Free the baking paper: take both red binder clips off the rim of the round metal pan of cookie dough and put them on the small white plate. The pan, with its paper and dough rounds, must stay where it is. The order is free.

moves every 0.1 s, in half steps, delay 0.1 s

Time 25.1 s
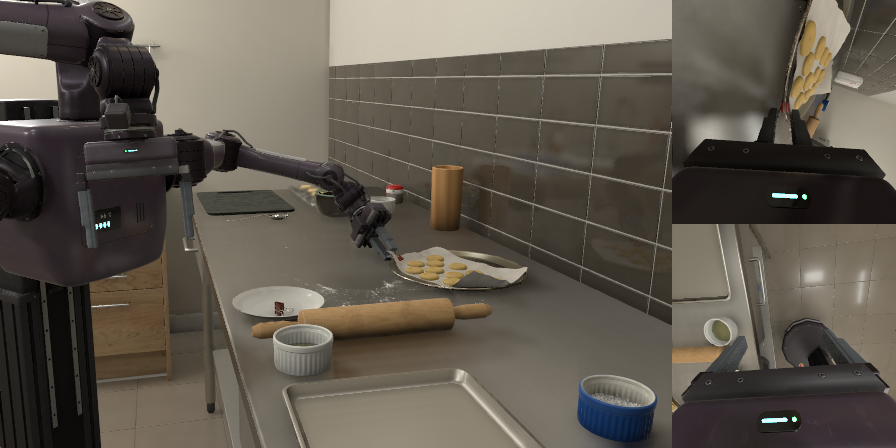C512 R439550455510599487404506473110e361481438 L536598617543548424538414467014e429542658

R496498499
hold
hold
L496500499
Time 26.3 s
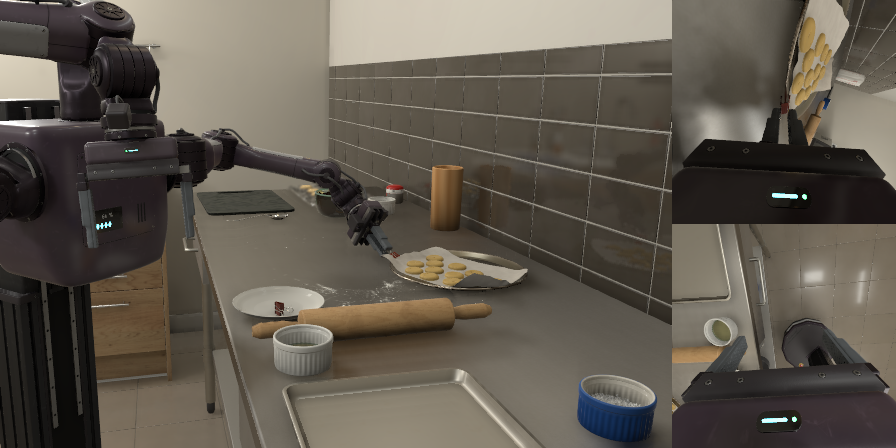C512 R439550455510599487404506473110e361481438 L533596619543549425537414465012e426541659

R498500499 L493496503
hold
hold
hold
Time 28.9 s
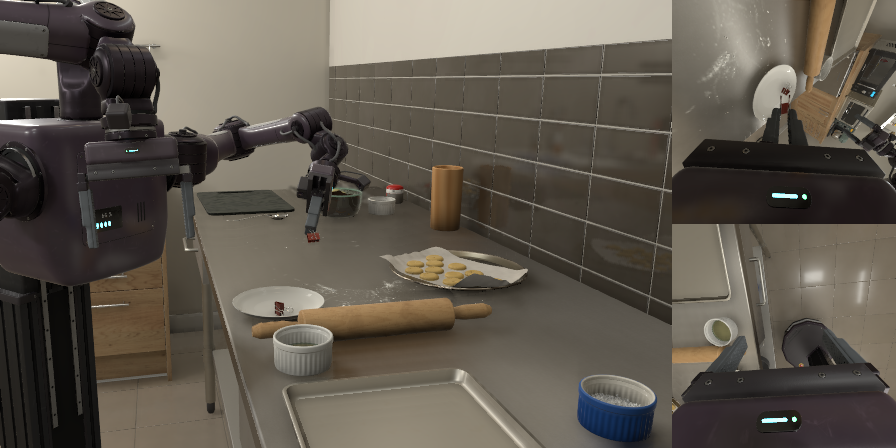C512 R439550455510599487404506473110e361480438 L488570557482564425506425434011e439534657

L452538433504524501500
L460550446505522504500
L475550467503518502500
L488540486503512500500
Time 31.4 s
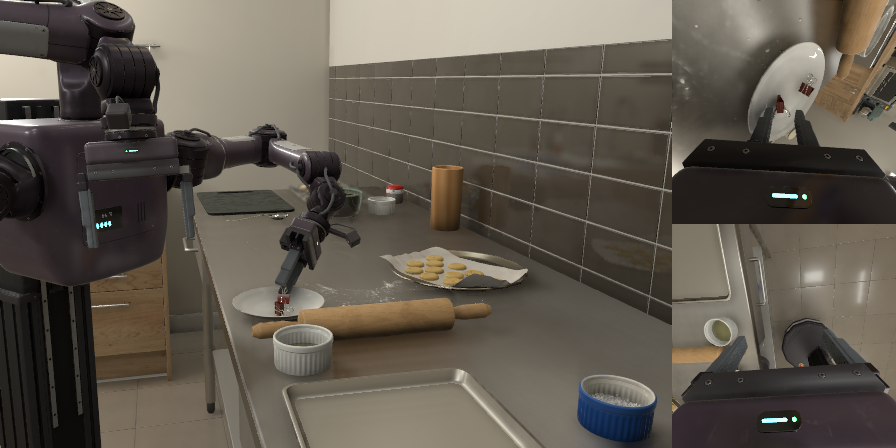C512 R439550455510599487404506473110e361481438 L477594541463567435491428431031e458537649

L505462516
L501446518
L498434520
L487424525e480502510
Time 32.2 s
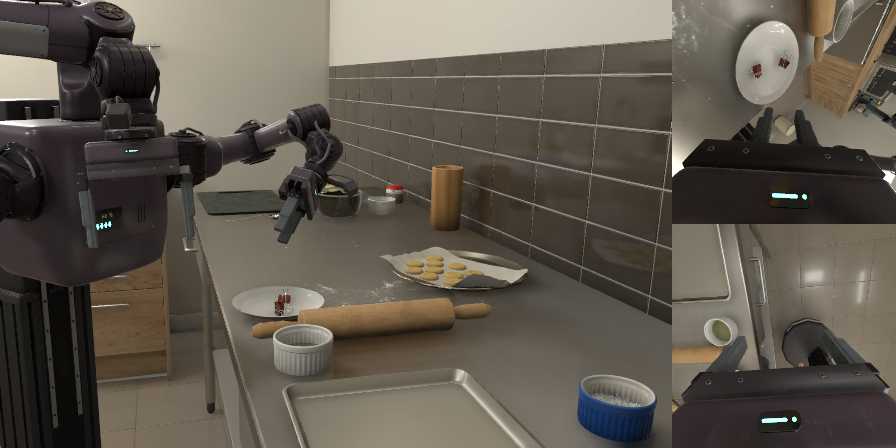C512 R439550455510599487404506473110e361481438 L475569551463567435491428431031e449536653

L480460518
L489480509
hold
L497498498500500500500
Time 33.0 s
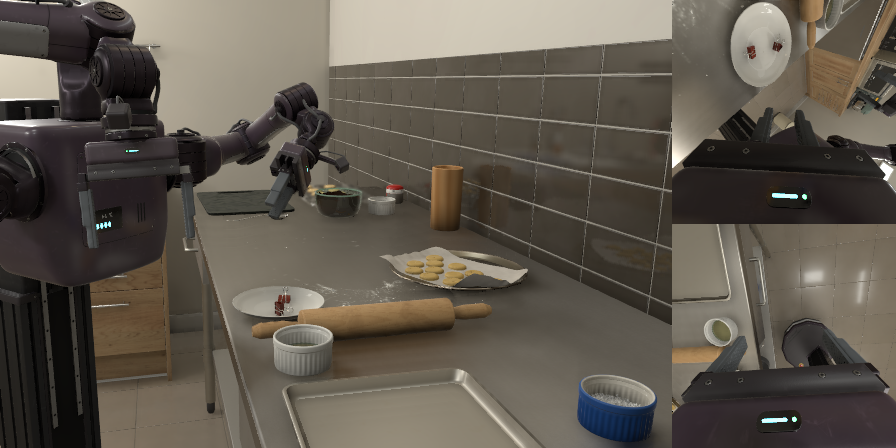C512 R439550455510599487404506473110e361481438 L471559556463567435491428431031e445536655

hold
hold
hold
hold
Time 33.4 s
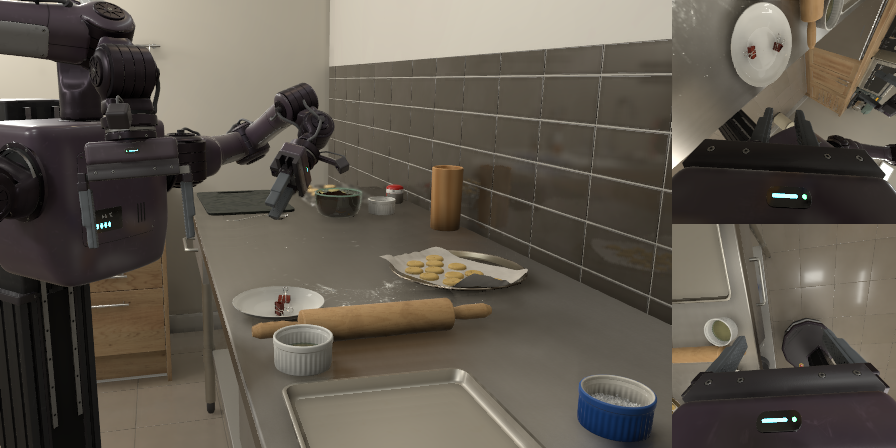C512 R439550455510599487404506473110e361481438 L471560556463567435491428431031e445536655

hold
hold
hold
hold
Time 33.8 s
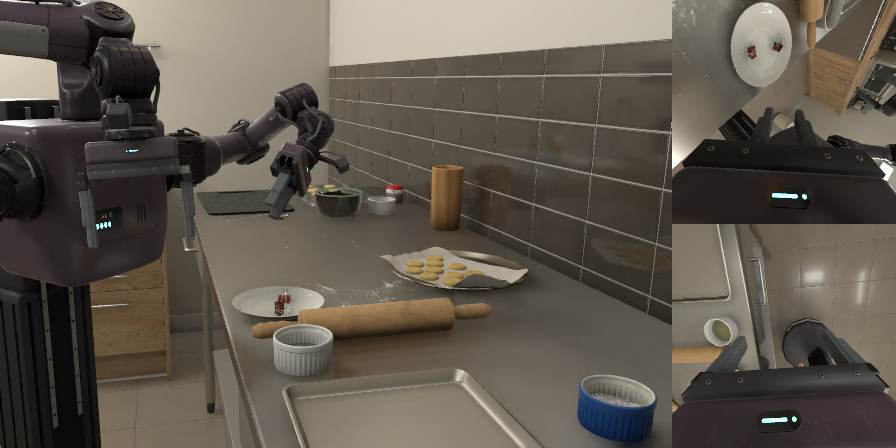C512 R439550455510599487404506473110e361481438 L471560556463567435491428431031e445536655

done
